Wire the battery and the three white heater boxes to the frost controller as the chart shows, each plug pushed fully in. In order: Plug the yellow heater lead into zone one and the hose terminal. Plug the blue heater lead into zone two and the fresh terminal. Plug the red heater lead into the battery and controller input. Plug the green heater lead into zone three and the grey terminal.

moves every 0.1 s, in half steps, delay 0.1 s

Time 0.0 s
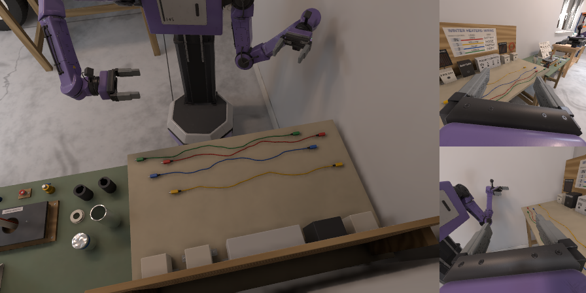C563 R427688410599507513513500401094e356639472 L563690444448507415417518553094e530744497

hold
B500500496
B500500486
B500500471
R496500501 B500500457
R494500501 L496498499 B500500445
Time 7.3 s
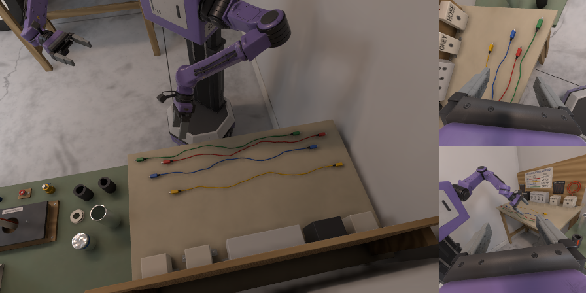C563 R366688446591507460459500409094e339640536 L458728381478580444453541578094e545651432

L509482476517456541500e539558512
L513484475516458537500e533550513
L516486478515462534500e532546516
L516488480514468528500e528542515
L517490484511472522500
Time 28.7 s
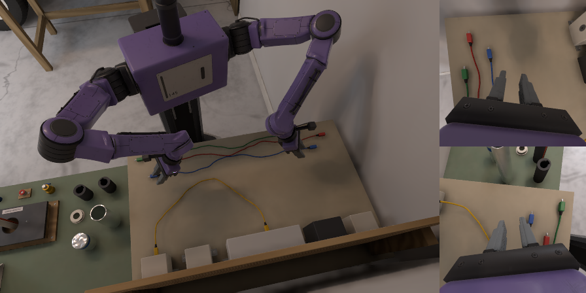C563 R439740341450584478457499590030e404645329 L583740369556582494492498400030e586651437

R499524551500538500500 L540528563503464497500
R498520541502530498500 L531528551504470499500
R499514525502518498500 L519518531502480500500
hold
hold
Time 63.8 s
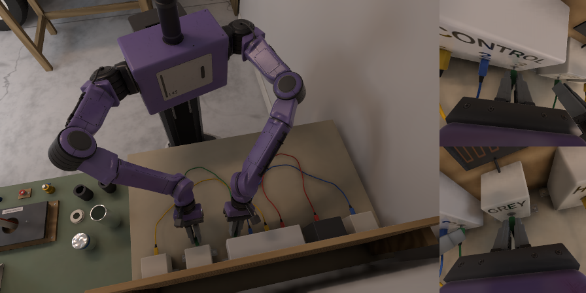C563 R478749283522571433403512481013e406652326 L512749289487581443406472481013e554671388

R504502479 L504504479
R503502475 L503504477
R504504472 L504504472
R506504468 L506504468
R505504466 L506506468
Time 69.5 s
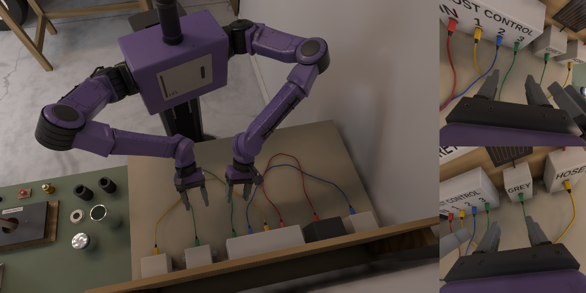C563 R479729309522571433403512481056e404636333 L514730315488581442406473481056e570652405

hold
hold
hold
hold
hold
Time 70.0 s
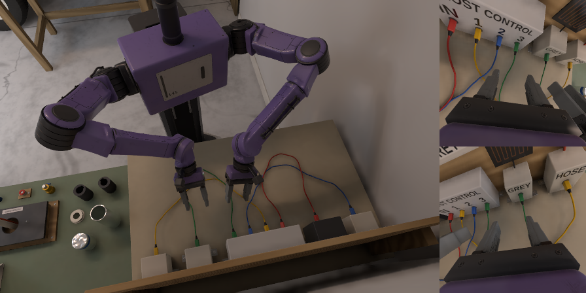C563 R479729309522571433403512481056e404636333 L514730315488581442406473481056e570652405

hold
hold
hold
hold
hold
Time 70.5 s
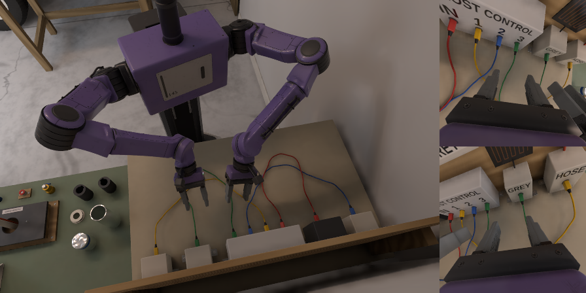C563 R479729309522571433403512481056e404636333 L514730315488581442406473481056e570652405

done
